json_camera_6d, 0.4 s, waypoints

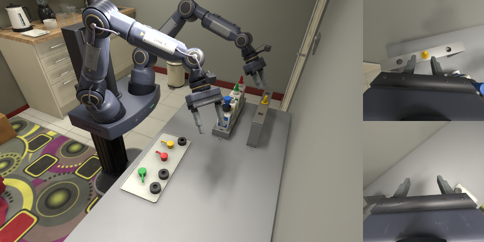R 101 18 719, 29 96 6, -88 29 -37, 72. L 380 -169 1024, 43 89 14, -71 43 -56, 39. Base. Camera 722, 0 -79 -62
{"right": {"position": [0.101, 0.018, 0.719], "rotation": [0.372, -0.058, -0.926, -0.883, 0.286, -0.373], "gripper": 0.072}, "left": {"position": [0.380, -0.169, 1.024], "rotation": [0.556, -0.145, -0.819, -0.709, 0.432, -0.558], "gripper": 0.039}, "base": [0.000, 0.000, 0.000]}

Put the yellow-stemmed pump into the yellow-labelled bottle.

{"right": {"position": [0.101, 0.017, 0.719], "rotation": [0.372, -0.057, -0.926, -0.883, 0.285, -0.373], "gripper": 0.072}, "left": {"position": [0.389, -0.140, 1.020], "rotation": [0.549, -0.135, -0.825, -0.720, 0.424, -0.549], "gripper": 0.039}, "base": [0.000, 0.000, 0.000]}
